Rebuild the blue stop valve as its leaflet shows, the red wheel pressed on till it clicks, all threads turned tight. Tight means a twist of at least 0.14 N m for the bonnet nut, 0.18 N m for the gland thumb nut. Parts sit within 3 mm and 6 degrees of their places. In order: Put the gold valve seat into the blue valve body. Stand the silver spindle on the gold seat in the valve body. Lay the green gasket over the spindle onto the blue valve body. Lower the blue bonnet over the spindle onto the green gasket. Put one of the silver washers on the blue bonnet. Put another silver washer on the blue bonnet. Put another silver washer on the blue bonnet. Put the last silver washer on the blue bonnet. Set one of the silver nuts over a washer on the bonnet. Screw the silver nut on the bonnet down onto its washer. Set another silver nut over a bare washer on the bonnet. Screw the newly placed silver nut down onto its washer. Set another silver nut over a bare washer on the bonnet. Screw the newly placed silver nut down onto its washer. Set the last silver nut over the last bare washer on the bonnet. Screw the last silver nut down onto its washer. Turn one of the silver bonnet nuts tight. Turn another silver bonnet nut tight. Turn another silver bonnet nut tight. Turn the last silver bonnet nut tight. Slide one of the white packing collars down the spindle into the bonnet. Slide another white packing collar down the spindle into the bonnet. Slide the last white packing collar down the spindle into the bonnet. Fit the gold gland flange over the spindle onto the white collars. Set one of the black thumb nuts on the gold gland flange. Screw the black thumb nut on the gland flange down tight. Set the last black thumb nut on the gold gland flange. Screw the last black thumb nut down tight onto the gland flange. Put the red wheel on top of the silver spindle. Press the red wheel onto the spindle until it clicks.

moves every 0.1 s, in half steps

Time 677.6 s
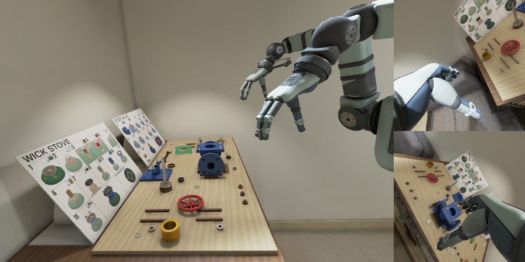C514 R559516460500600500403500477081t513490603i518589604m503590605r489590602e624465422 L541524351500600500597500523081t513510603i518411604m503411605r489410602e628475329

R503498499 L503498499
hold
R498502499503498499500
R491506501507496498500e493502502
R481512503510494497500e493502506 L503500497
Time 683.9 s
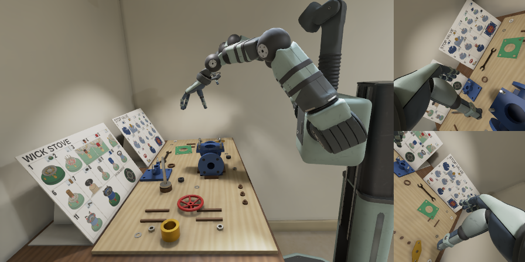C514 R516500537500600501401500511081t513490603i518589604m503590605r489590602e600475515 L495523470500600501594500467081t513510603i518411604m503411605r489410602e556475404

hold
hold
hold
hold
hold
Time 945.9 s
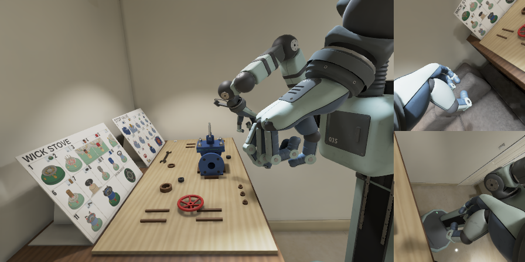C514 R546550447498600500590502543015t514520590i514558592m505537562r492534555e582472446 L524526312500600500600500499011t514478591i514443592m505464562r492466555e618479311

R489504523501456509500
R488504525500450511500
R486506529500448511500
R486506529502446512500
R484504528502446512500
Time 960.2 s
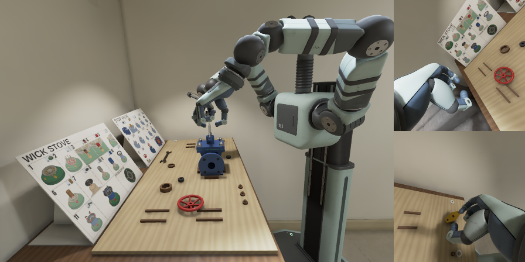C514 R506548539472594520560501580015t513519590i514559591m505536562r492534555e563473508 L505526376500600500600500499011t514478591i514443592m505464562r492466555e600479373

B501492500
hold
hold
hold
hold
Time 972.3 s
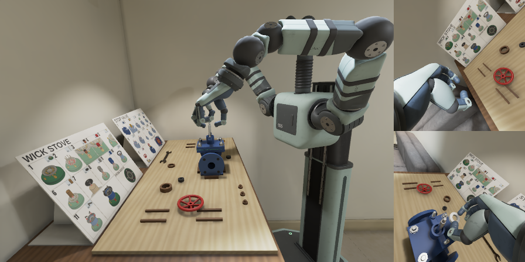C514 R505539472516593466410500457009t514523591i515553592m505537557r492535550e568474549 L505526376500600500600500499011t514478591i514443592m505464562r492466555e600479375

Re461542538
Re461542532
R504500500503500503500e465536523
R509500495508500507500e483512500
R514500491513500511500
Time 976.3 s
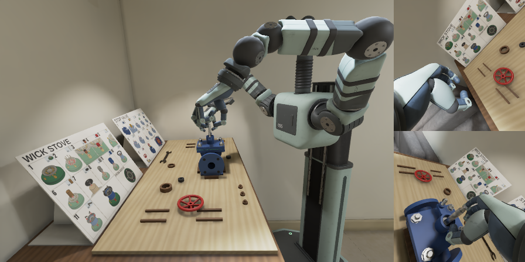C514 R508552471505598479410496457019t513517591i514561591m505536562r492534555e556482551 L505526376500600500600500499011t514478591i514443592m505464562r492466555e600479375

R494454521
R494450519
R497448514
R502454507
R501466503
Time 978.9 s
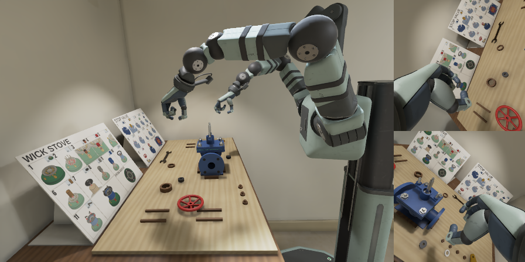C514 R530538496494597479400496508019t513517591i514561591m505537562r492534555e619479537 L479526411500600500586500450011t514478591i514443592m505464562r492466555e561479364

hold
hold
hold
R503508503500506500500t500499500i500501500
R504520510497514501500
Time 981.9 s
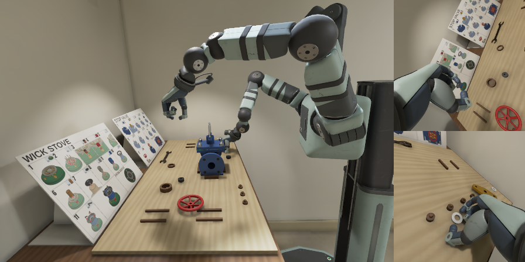C514 R530598523465593488468500595020t513516591i514562592m505537562r492534555e581499527 L480526411500600500586500450011t514478591i514443592m505464562r492466555e561479364

R502502501
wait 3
Rt500499500i500501500
Rt500504500i500497500
Rt501505500i501495500
hold
Ri500495500
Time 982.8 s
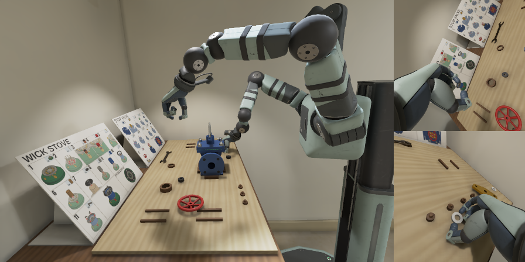C514 R530599523465593488468500595015t514520591i514558591m505537562r492534555e581499527 L480526411500600500586500450011t514478591i514443592m505464562r492466555e561479364

Rt500502500i500495500
hold
Rt500503500i501495500
R502500501t499500499i500499499
Rt500502498i501497498m500500498r500500498
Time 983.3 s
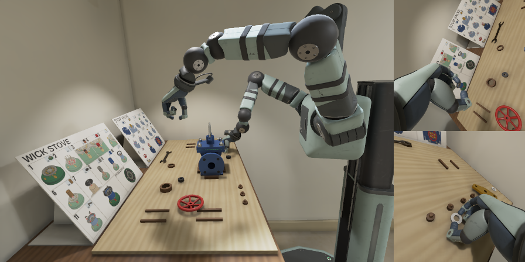C514 R530598523465593488468500595011t514522591i515554592m505537562r492534555e581499527 L480526411500600500586500450011t514478591i514443592m505464562r492466555e561479364

R502502501m500500497
Rt500504499i500497499r500500497
Rt500502500i500498500m500500497
Ri500497500r500500498
Rm500500498r500501498
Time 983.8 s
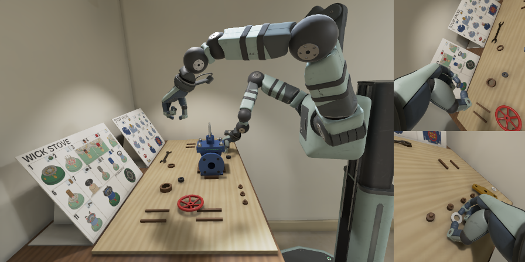C514 R530599523465593488468500595010t515523590i515554592m505537558r492534552e581499527 L480526411500600500586500450011t514478591i514443592m505464562r492466555e561479364

Rt500502499i501495498m500500498
Rr500501498
Rt500503499m500500498
Ri501494498m500500498r500501498
Rr500501498
R503492499m500501498
R503478499
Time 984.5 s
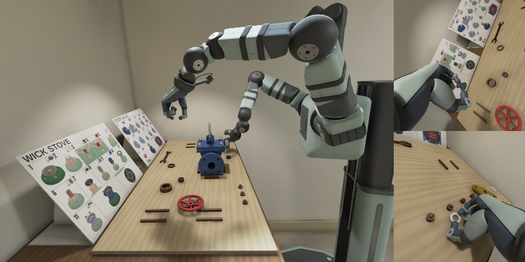C514 R530597523465593488468500595010t515523591i515553591m505537554r492536548e581499527 L479526411500600500586500450011t514478591i514443592m505464562r492466555e561479364

R501462498t500504498
R500452496502498501500t500503499i500497499m500500501
R496448488502488501500t500502499m500500502r500499501
R489448474500470500500m500499503r500499502
R481448460500458500500
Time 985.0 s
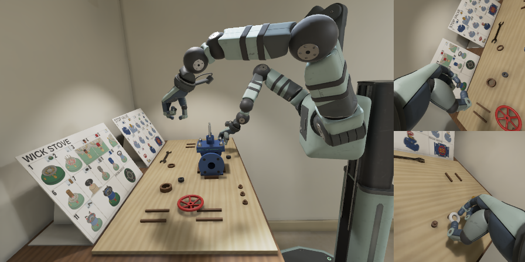C514 R527584519467593483454500589009t515523591i515553592m505537555r492535549e588491528 L480526411500600500586500450011t514478591i514443592m505464562r492466555e561479364

R478444453500450500500
R477440450500448500500
R477438450499446502500
R475440449499446502500
R475440449500446500500
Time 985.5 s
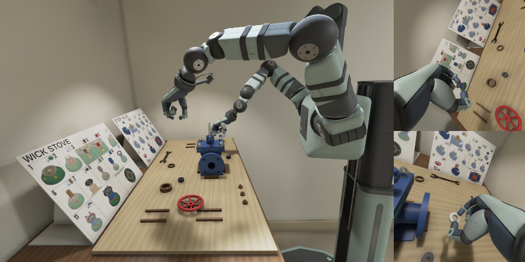C514 R521569504479593469417500556009t515523591i515553592m505537556r492535550e600486535 L480526412500600500586500450011t514478591i514443592m505464562r492466555e561479364

R476440447500446500500e517504516
R476440447500446500500
R475440449500446500500
R476438447500446500500
R476440447500448500500
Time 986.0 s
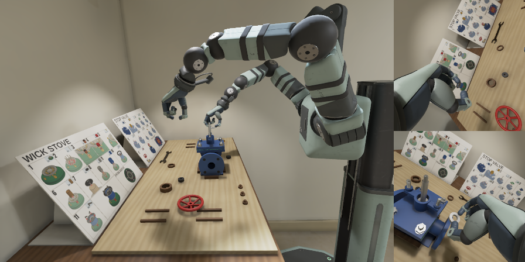C514 R514552490497593463400500509009t515523591i515553592m505537556r492535550e602485535 L480526412500600500586500450011t514478591i514443592m505464562r492466555e561479364

R476442447500448500500
R476442447500448500500
R476442447500448500500
R479452451500454500500
R484470455498466499500
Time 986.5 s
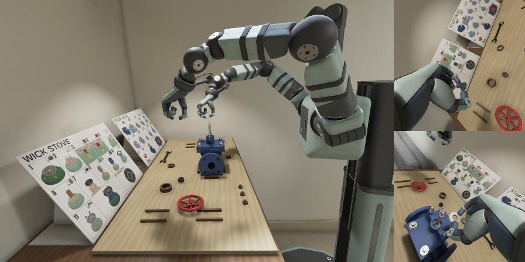C514 R507538476514593466407500463009t515523591i515553592m505537556r492535550e593485527 L479526411500600500586500450011t514478591i514443592m505464562r492466555e561479364

R488490461498478499500
R493508469
R497512480
R501506492
hold
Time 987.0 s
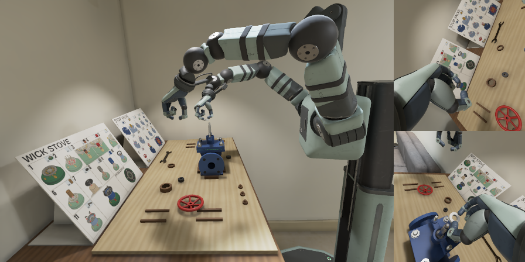C514 R505539470516593467410500457009t515523591i515553592m505537556r492535550e588487522 L480526411500600500586500450011t514478591i514443592m505464562r492466555e562479364

R504500501
hold
R508500501503500503500
R516502502507500509500
R522504504510500513500
R520504504509500510500
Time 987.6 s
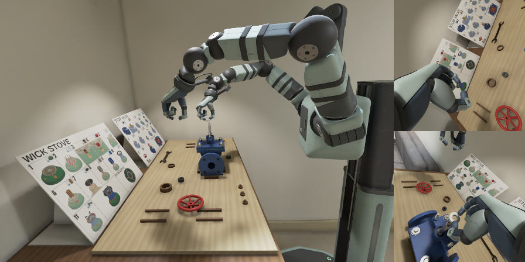C514 R508540470511595471410497457009t515523591i515553592m505537556r492535550e591485523 L479526411500600500586500450011t514478591i514443592m505464562r492466555e561479364

R512504503
R504506501502500501500
R502510501
R502510501
R504512501
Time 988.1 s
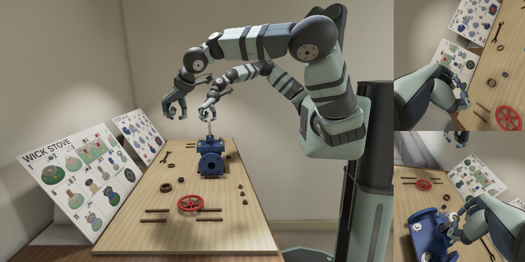C514 R509542470509596473410497457009t515523591i515553592m505537556r492535550e592484523 L479526411500600500586500450011t514478591i514443592m505464562r492466555e561479364

R504514501
R504518501
R503524499
R503528499
R502532501
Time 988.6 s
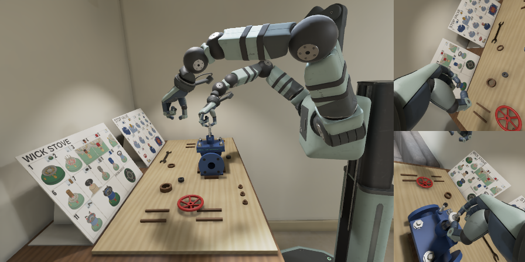C514 R509548470509596473410497457009t515523591i515553592m505537556r492535550e590486524 L480526411500600500586500450011t514478591i514443592m505464562r492466555e561479364

R504532501
R504528501
R504522501
R502516501
R502510501
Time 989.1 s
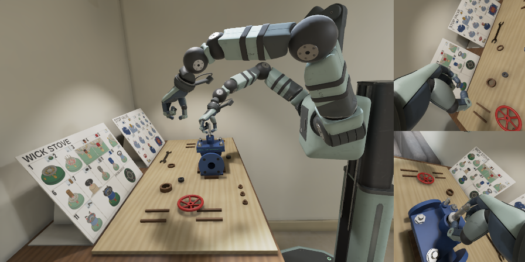C514 R509556470509596473410497457009t515523591i515553592m505537556r492535550e588489525 L480526411500600500586500450011t514478591i514443592m505464562r492466555e561479364

hold
hold
R504498500
hold
Rt500501499i500498499
R502500501t500499500i500499500
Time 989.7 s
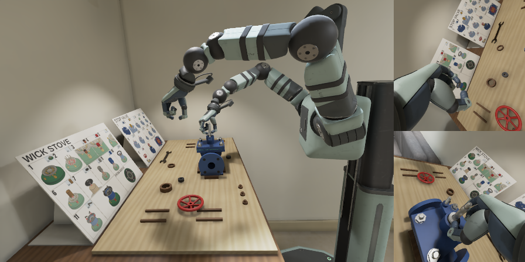C514 R509556470509596473410497457009t515523591i515553592m505537556r492535550e588489525 L480526411500600500586500450011t514478591i514443592m505464562r492466555e561479364

R502502501i500501500
Rt500499500
R504502501t500498500i500504500m500500501r500500501
Rt499495500i499507500m500500503r500499503
Rt499495500i499507500m500500505r500499504
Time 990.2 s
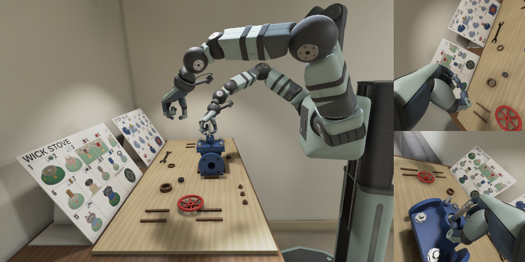C514 R509557470509596473410497457015t514519591i514558592m505536558r492534551e588489525 L480526411500600500586500450011t514478591i514443592m505464562r492466555e561479364

Rr500499504
Rt500499500m500500503r500500503
hold
hold
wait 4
R502480507t500499500i500501500
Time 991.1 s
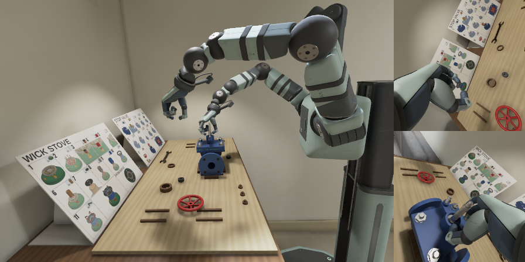C514 R509557470509596473410497457019t514517591i514561592m505536562r492534555e588489525 L480526411500600500586500450011t514478591i514443592m505464562r492466555e561479364

R500460515
R499450523
R497454533499502502500t500499500e514496514
R505482558497514501500
R515512581498526499500
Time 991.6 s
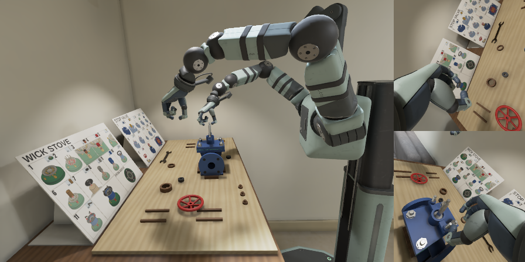C514 R509548481507596472407496464021t514516591i514562592m505536562r492534555e593487529 L479526411500600500586500450011t514478591i514443592m505464562r492466555e561479364

R523532604498534499500
R529540617496538500500
R532544620496540500500
R530546620496542499500
R528544619498542499500
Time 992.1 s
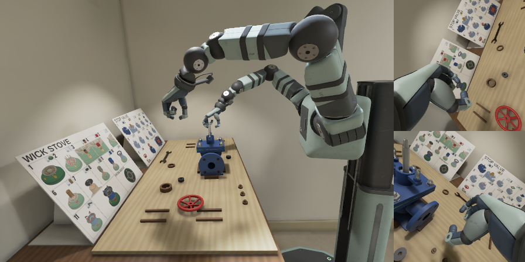C514 R516560513496595468400496500021t514516591i514562592m505536562r492534555e606491544 L480526412500600500586500450011t514478591i514443592m505464562r492466555e561479364

R528544619498542499500e544534547
R530544620496540499500
R529544621496540499500
R527542621497542501500
R528544619497542501500
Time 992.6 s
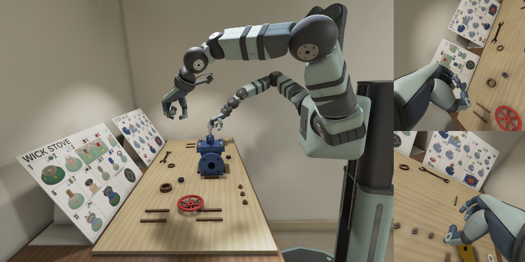C514 R523573546484593468408497539021t514516591i514562592m505536562r492534555e618500555 L480526412500600500586500450011t514478591i514443592m505464562r492466555e561479364

R529544617498542499500
R529544617498542499500
R527544616496540499500
R527542612496538500500
R522540595497532501500
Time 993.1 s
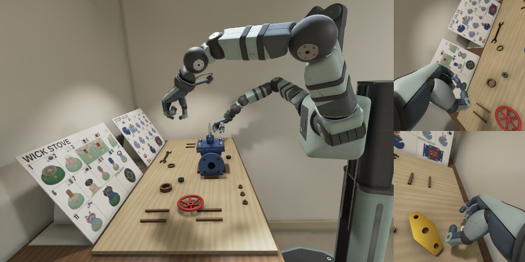C514 R530585578473592473429500570021t514516591i514562592m505536562r492534555e623509560 L480526412500600500586500450011t514478591i514443592m505464562r492466555e561479364

R518536574500524500500
R512532546500512500500
R507528524500504500500
R504516510
hold
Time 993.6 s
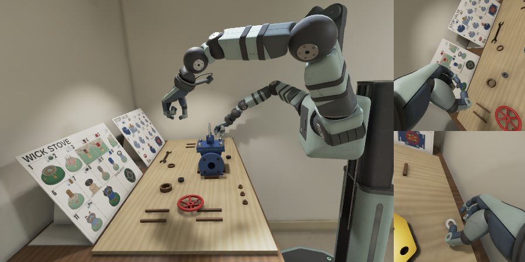C514 R532592588471593475435500576021t514516591i514562592m505536562r492534555e622514562 L480526412500600500586500450011t514478591i514443592m505464562r492466555e561479364

hold
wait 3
R500496494
hold
hold
hold
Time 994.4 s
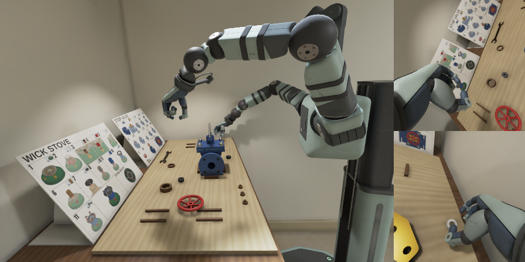C514 R532592587471593475434500576021t514516591i514562592m505536562r492534555e622514562 L480526412500600500586500450011t514478591i514443592m505464562r492466555e561479364

R503510497
R503522497e494518504
R503524497
R503522497
R501516496
